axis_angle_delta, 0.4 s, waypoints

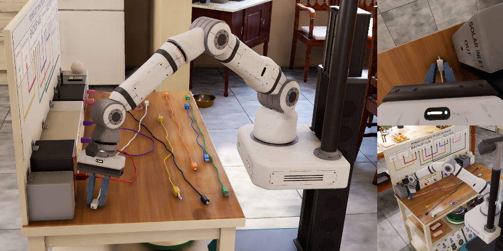R 640 437 777, 16 23 -96, 97 -24 10, 20. Base. Camera 555 1654 1471, -11 -92 -37, -99 11 3

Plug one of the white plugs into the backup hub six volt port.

position: -0.7 -0.1 -0.2; rotation: 0.21 0.98 0.01 5.5; gripper: 2.0
base: 0.0 0.0 0.0
